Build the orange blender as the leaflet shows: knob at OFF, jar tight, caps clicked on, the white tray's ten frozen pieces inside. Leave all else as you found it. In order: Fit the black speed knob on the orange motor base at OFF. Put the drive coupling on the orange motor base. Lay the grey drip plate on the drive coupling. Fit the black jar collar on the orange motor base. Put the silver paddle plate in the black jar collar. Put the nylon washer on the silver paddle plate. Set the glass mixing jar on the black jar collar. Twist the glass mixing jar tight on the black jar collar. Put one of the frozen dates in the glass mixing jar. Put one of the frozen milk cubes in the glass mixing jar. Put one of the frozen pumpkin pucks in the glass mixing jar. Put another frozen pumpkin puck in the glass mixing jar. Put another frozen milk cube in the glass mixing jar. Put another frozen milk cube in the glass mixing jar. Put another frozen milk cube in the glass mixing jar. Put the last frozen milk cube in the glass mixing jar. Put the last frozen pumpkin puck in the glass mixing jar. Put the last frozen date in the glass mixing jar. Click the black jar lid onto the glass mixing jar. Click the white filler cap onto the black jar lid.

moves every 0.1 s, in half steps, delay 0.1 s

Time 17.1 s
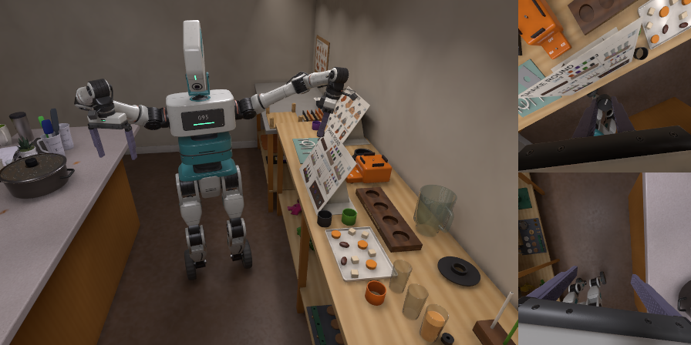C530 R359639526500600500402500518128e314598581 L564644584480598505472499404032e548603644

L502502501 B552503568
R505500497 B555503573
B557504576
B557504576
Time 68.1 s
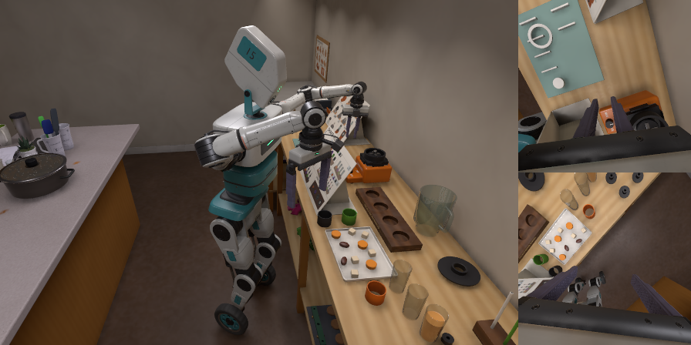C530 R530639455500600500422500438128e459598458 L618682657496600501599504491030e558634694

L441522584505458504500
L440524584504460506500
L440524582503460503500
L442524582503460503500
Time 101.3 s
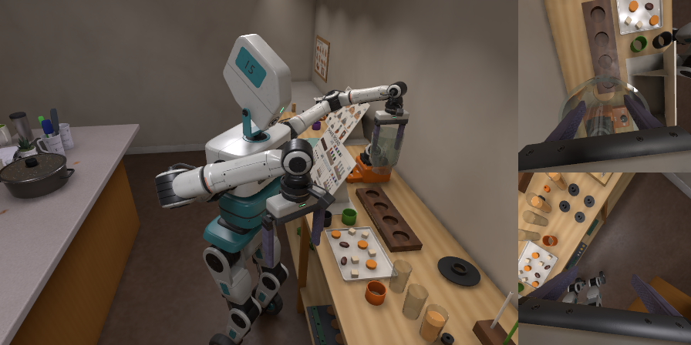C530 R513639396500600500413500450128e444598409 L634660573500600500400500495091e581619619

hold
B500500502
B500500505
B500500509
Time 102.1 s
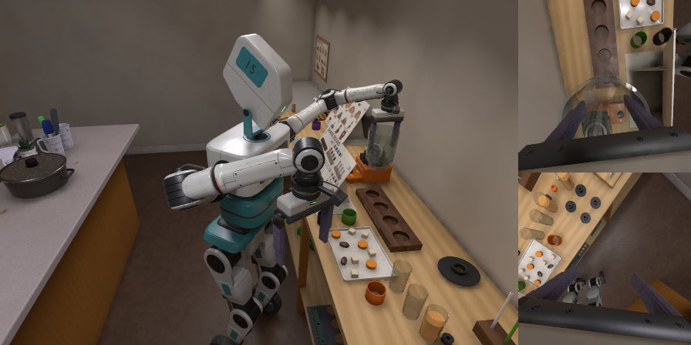C530 R519639398500600500416500446128e449598408 L632660581499600500401500490091e577619624

hold
L498498499
hold
hold
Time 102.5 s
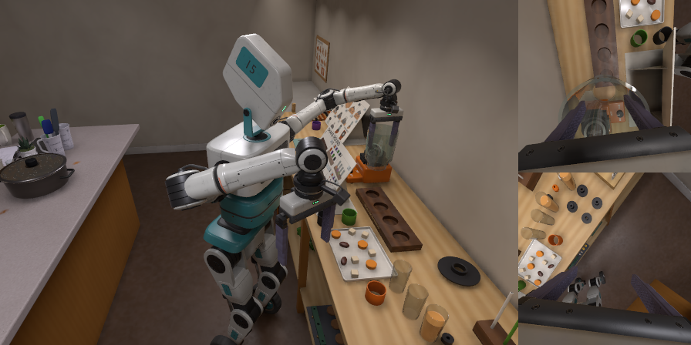C530 R520639398500600500416500445128e450598408 L632660582500600500401500489091e576619624

hold
hold
hold
R500500500
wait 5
L504488520
L511478544
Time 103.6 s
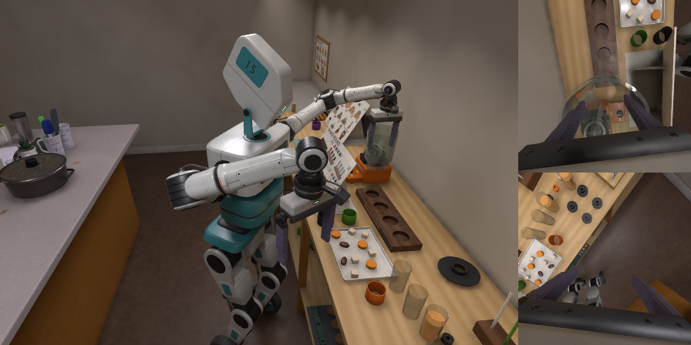C530 R520639398500600500416500445128e450598408 L632660582500600500401500489091e576619624

L520468567
L526462584
L528462591e494482500
L528464591e491468495
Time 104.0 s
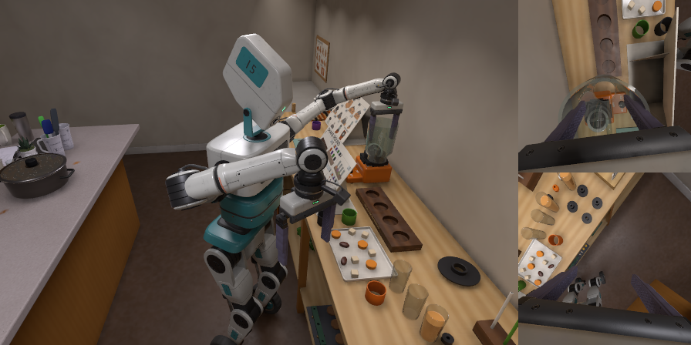C530 R520639398500600500416500445128e450598408 L636655595499600500401499489091e575619626

L527472593
L526486588
L518510561503498499500
L509526526
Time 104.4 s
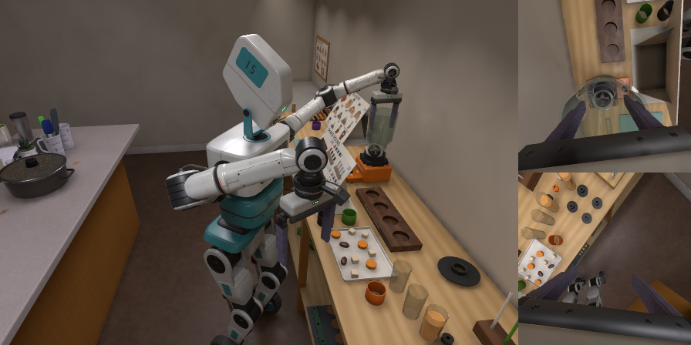C530 R520639398500600500416500445128e450598408 L642651615499600499401499489091e575615624

L502520507
hold
hold
hold
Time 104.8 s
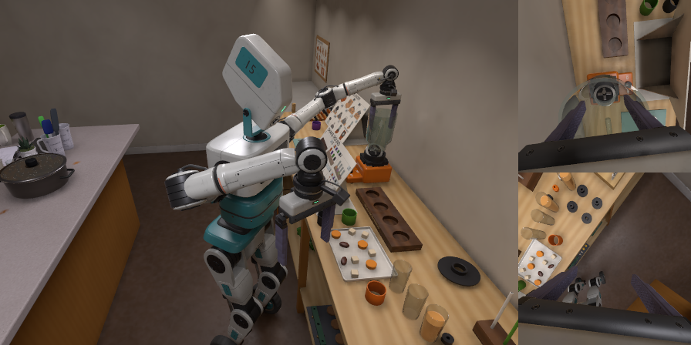C530 R520639398500600500416500445128e450598408 L643654618500600501401500489090e574617625

hold
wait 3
L502506513
L501512523498500499500
L500526519
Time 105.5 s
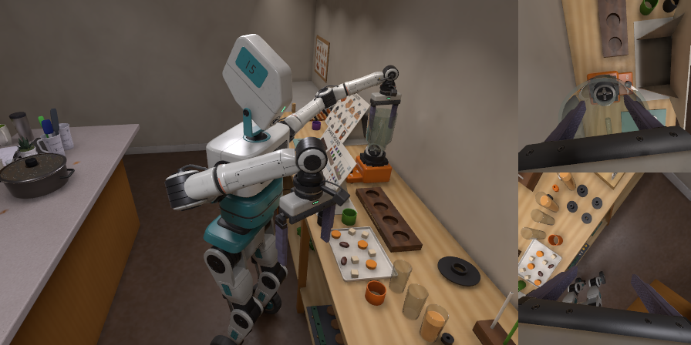C530 R520639398500600500416500445128e450598408 L643654619500600501401500489090e574617625

L501536511
L503550509
L505562510
L506574513
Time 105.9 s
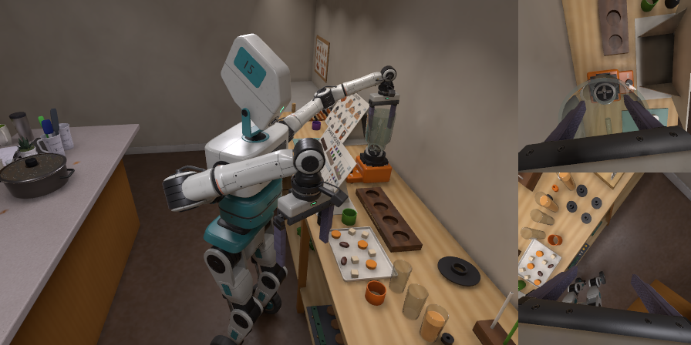C530 R519639397500600500416500445128e450598407 L642655620502600502401502489090e574618627

L505580518
L505578525
L511512512499500502500
hold
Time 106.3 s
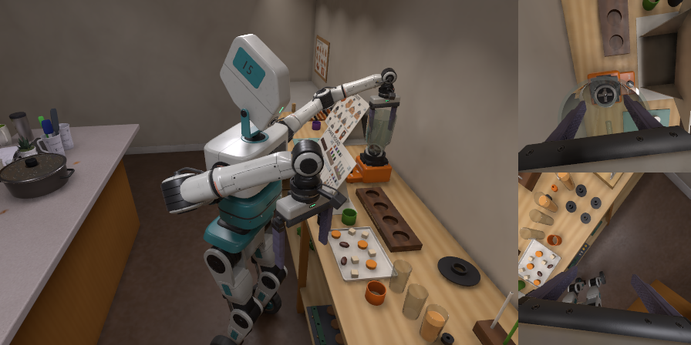C530 R518640396500600500416501445128e450598407 L643657618503600503401503490089e574619627

hold
hold
R492502493 L495480488
L501490492
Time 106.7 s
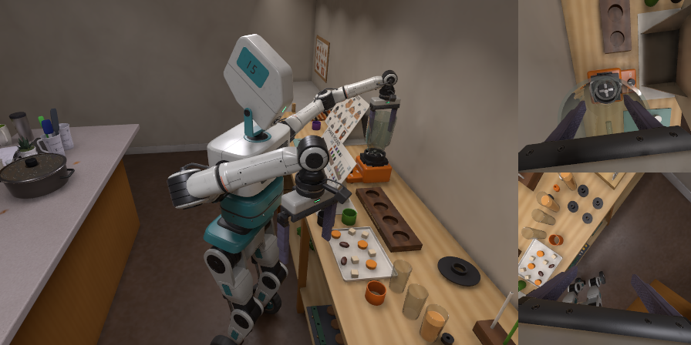C530 R520639398500600499416499445128e451598408 L644659620502600503401502489090e574620628

R500502500 L503486497497500501500
L500470500496500501500
R498502499 L497450497496500501500
L497442497
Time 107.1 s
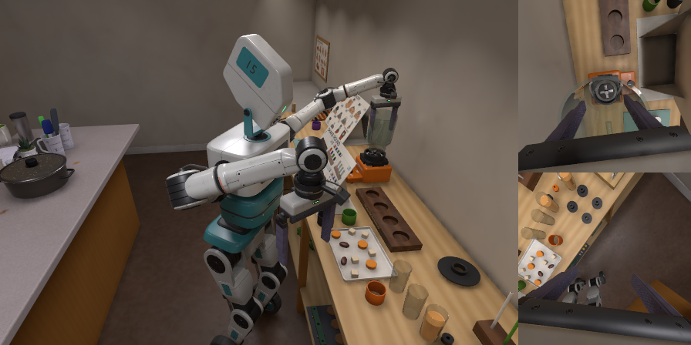C530 R520639398500600500416500445128e450598407 L644656619501600500401501490090e574618626

L498442499e507460473
L499448502e502456473
L497464501e500468481
hold
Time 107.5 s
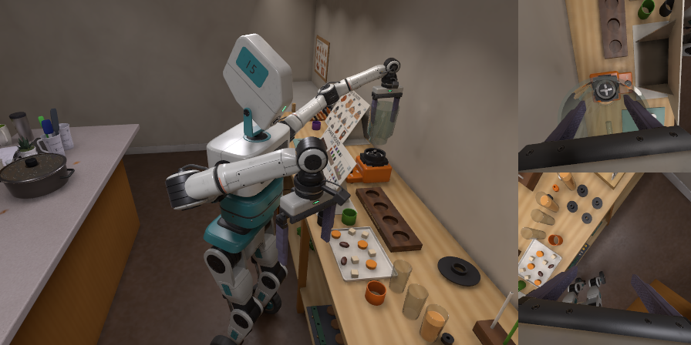C530 R520639398500600500416500445128e450598407 L644646619501600499401501489090e576610621

hold
L500494500
L498494499500500500500
hold
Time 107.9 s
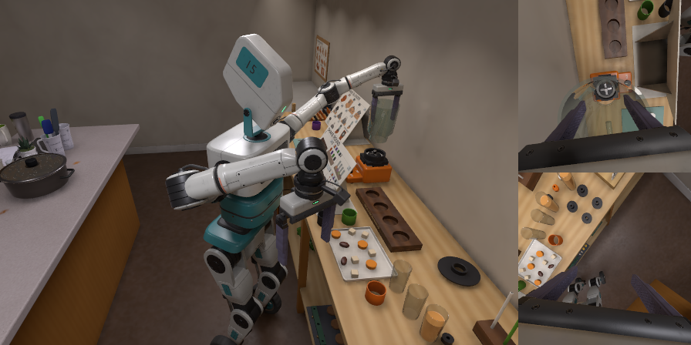C530 R520639398500600500416500445128e450598407 L644644619501600499401501489090e575609620

hold
hold
hold
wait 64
L497510501498500499500
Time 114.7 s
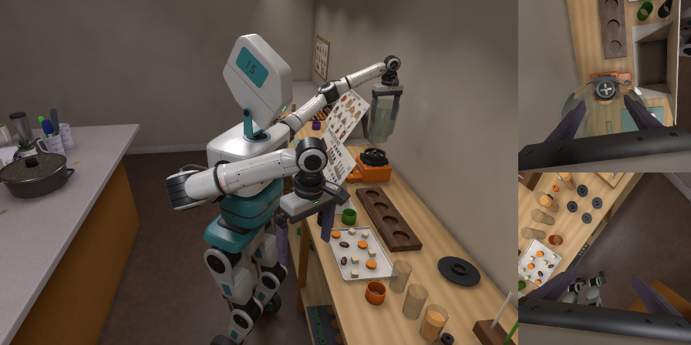C530 R520639398500600500416500445128e450598407 L644644619501600499401501489090e576609620

L494526504496500501500
L494540506494500500500
L496546505494500500500
L497540503
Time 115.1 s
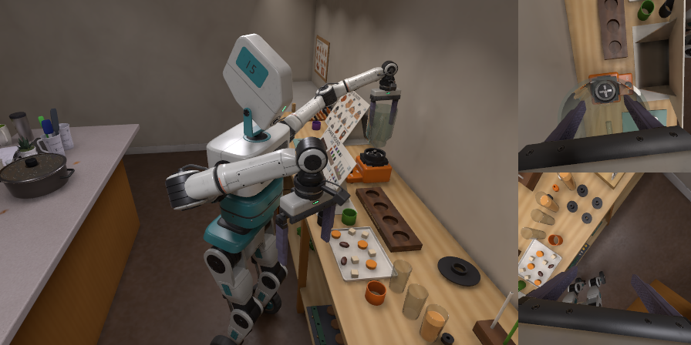C530 R520639398500600500416500445128e450598407 L644650620501600496401500490090e574613624

L498530499
L499512497
L498500499
hold
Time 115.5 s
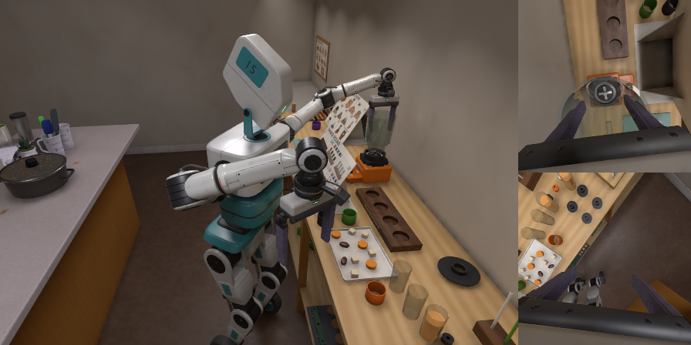C530 R520639398500600500416500445128e450598407 L643658621501600494401500489090e573618628

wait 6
L498504499500498500500
L498516499
L498522499
L498520499
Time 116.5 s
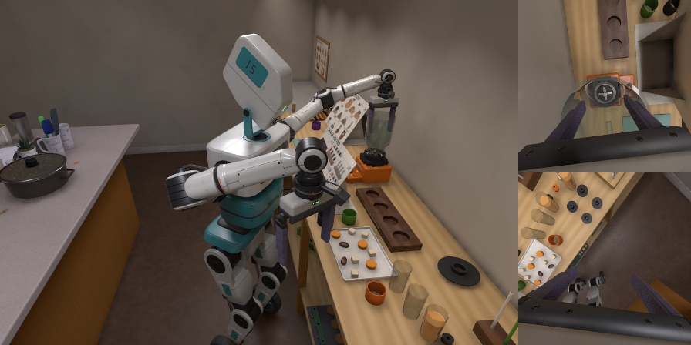C530 R520639398500600500416500445128e450598407 L643660620501600494401500488090e573620628

L498518499
L498516499
L500506500
hold
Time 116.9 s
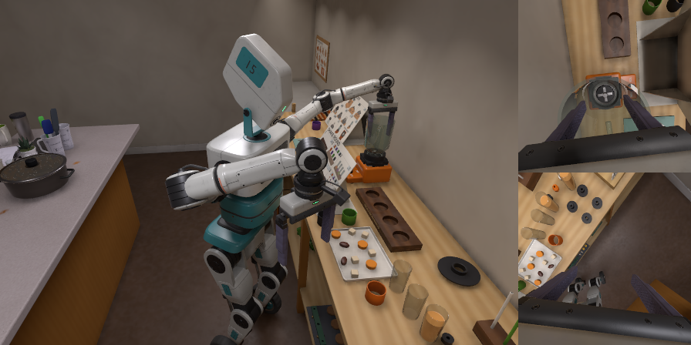C530 R520639398500600500416500445128e450598407 L643665621501600493401500488089e572622630

L499502497
hold
hold
L499502497500516500500
L499502497500530500500
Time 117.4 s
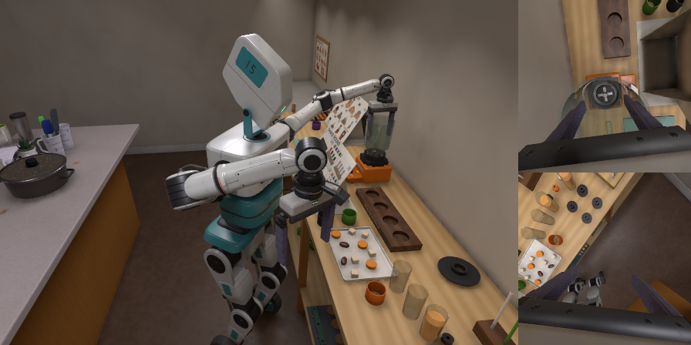C530 R520639398500600500416500445128e450598407 L643665621501600493401500490090e572622630

L497502497500536500500
L497502497500538500500
L496502499500538500500
L496502499500538500500
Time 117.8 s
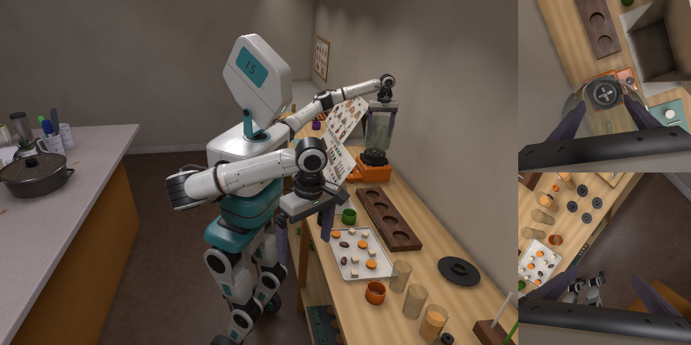C530 R520639398500600500416500445128e450598407 L643665621499600493401500517090e573622629

L497502497500538500500
L496502499500534500500
L497502497500520500500
L497502497500508500500
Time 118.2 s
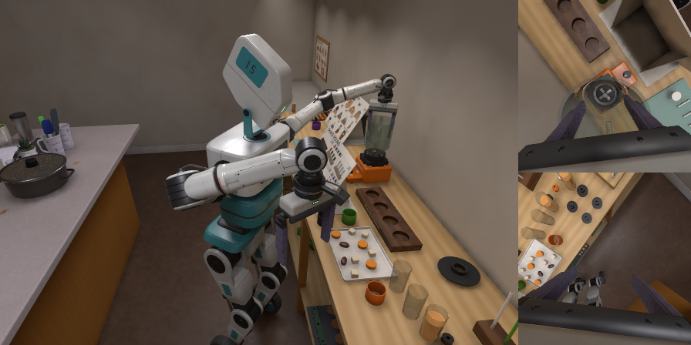C530 R520639398500600500416500445128e450598407 L643665621497600494408500540090e573622628

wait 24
L497496497500500500486
L497492497
L497490497
L498490499
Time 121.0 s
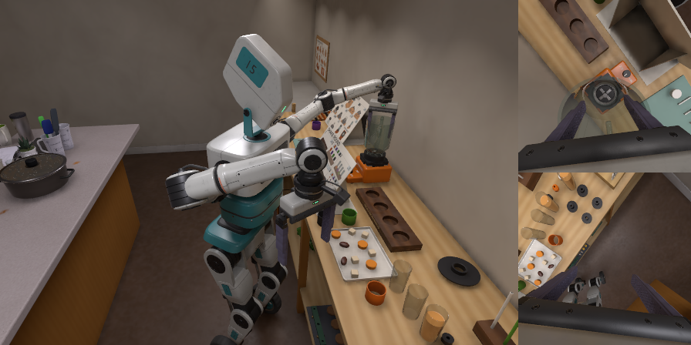C530 R520639398500600500416500445128e450598407 L643665621497600494409500543084e573622628

L501496504504500499500
L503498505507500498500
L501498504508500496500
R500500500 L499496504508500496500e491496508
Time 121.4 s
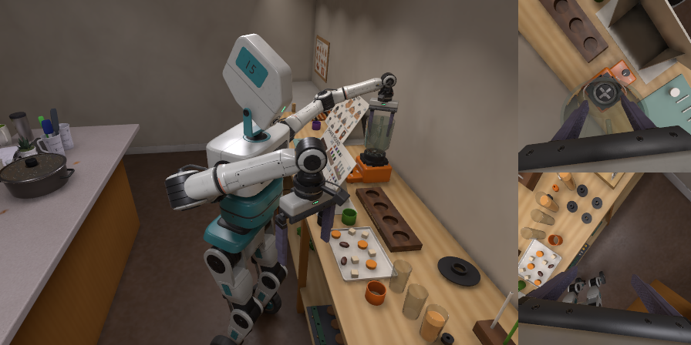C530 R520639398500600500416500445128e450598407 L643663621498600497410500543076e573621628

L499500504505500497500
L499502502501500498529
L502504501500500500500
L500502500
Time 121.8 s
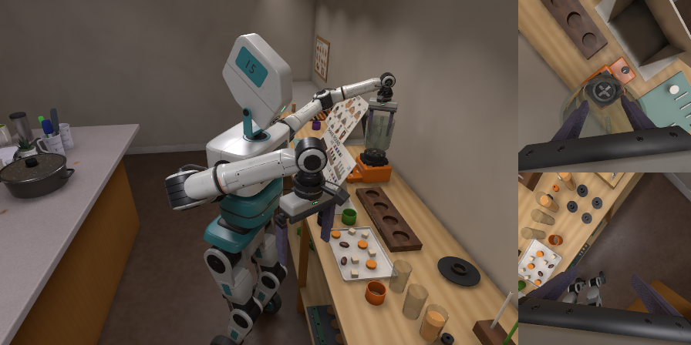C530 R520639398500600500416500445128e450598407 L643663622501600500410500543076e572621630

L500504500
hold
L497506501
L497508501
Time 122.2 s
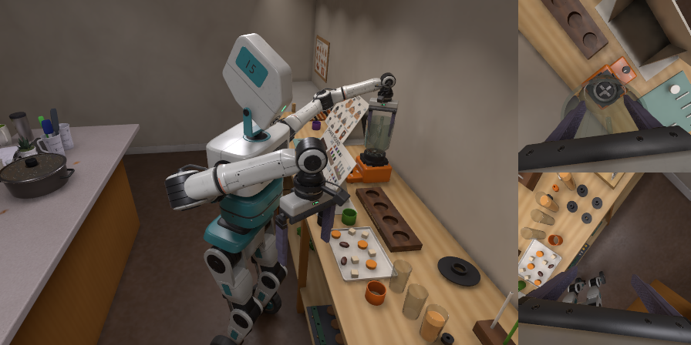C530 R520639398500600500416500445128e450598407 L643663621501600500410501543090e572621629

L497510501
L497512501499504502500
L497512501499524502500
L497512501499550502500
L497512501499578502500
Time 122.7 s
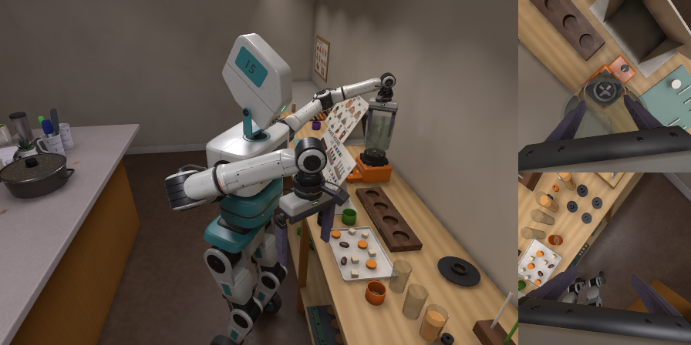C530 R520639398500600500416500445128e450598407 L643663621501600500416500554090e572621629

L497512501499598502500
R500500500 L498512499500606500500
L498512499500606500500
L498510499502608501500e497500503
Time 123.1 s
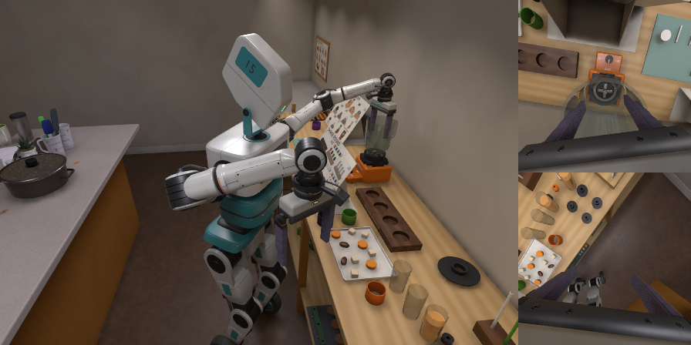C530 R520639398500600500416500445128e450598407 L643664621501600500473500596090e573622629

L498510499502608501500e497498503
L498510499500606500500
L498510499502606501500
L498510499502608501500
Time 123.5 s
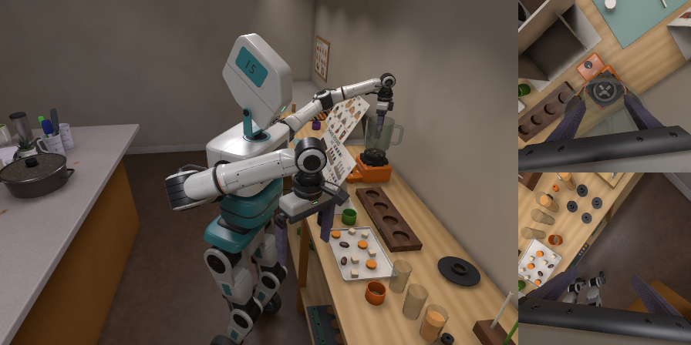C530 R520639398500600500416500445128e450598407 L643664621500600499551500586090e572621629

R502500501 L497508501500608500500
L498508499500606500500
L498508499501606498500e498502506
L498508499501608498500e494498506
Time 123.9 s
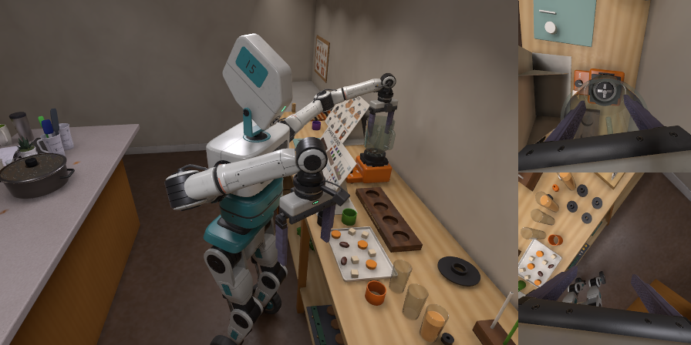C530 R520639398500600500416500445128e450598407 L643664622500600499595501532091e573622629

L498508499501608498500e498504506
L498506499501608498500e498508506
L496506499501606498500
L496506499501606498500
